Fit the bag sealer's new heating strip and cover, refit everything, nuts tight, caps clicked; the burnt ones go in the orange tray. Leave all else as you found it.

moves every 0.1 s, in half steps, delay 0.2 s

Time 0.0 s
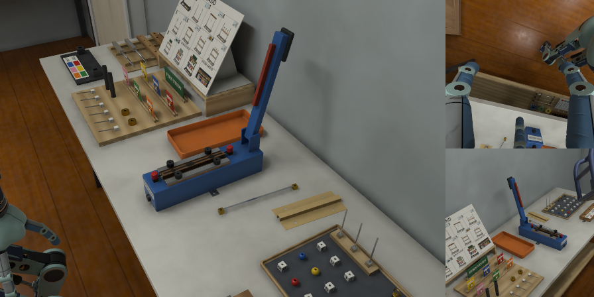C539 R398674374500600500470500595142t500418647i571541647m429541647e352567434

hold
R500494500
R500482500e498482499
R500466500e498464499
R503452499e498454499
R502448501e496454502
R502452501e497456501
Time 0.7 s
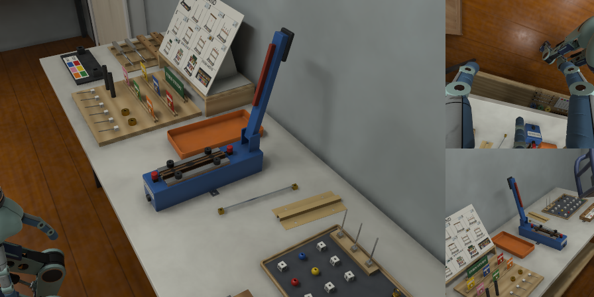C539 R398667374500600500470500595142t500418647i571541647m429541647e352561434

R500458500e499456497
R500470500e503456492
R498486499e506468492
hold
hold
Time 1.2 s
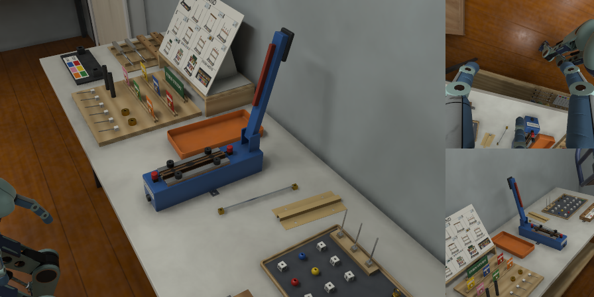C539 R398657374500600500470500595142t500418647i571541647m429541647e352550433

hold
hold
hold
B502498501
B504494503
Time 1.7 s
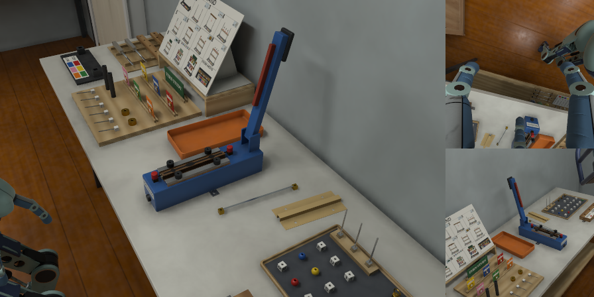C539 R398657374500600500470500595142t500418647i571541647m429541647e352550433

B508490505
B512485507
B516481509
B519477511
B522473513
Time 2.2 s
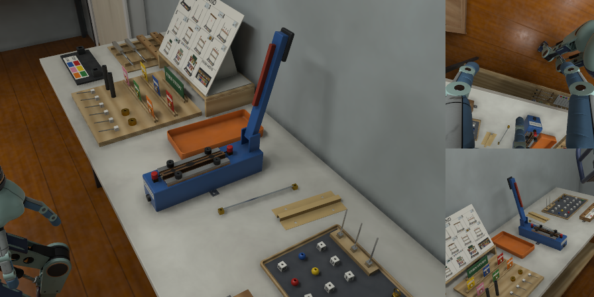C539 R406657371500600500468500595142t500418647i571541647m429541647e359550429

B524470515
B527468516
B529466517
B530464517
B530463518
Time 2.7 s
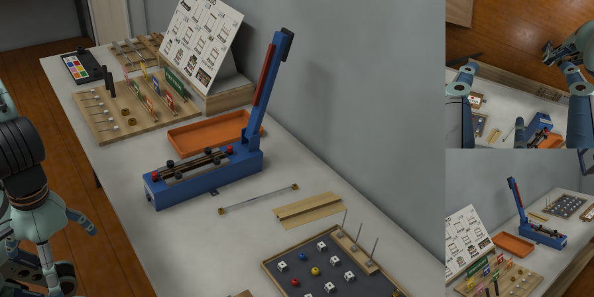C539 R429657364500600500463500593142t500418647i571541647m429541647e378550419

B530463518
B530463518
B530464518
B529465517
B527467516
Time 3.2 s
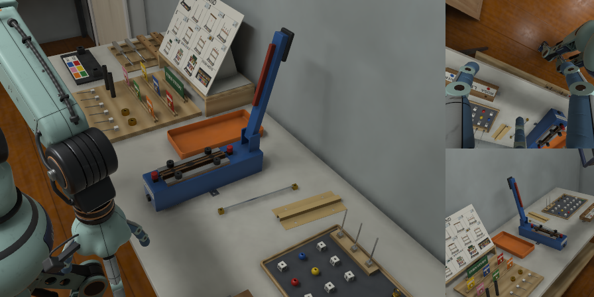C539 R454657358500600500457500590142t500418647i571541647m429541647e397550411

B525470515
B522473513
B520476512
B517480510
R497500501 B513483508
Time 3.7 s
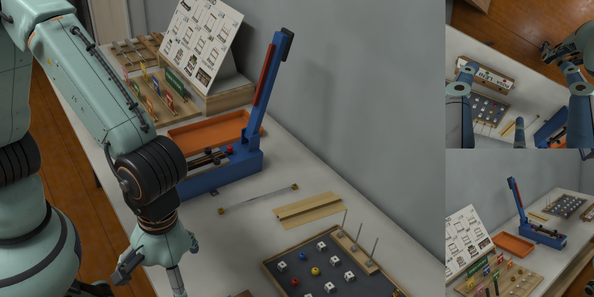C539 R479657353500600500452500588142t500418647i571541647m429541647e421550402

B509488505
B505493503
hold
hold
hold
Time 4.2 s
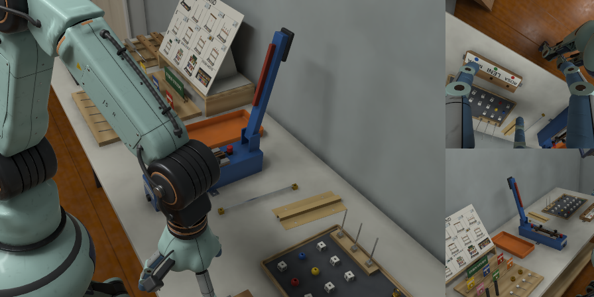C539 R486657352499600500450500587142t500418647i571541647m429541647e428550400

hold
hold
hold
hold
hold
hold
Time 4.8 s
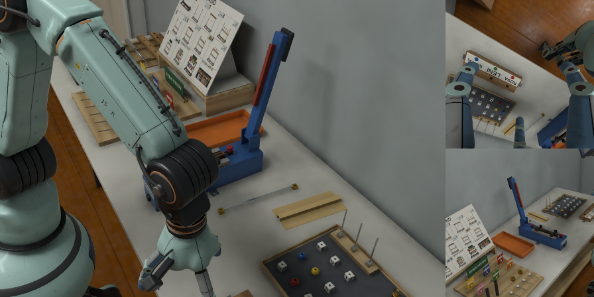C539 R486657352500600500450500587142t500418647i571541647m429541647e428550400

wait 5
R496490517500502500500t500507500i494497500m506497500
R492482540500504500500t500512500i490494500m510494500
R485482572500506500500t500511500i490494500m510494500
R479488597500510500500t500509499i491495499m509495499
R476494609500512500500t500506500i491495500m509495500
R475496614502514501500t500505500i490495500m510495500
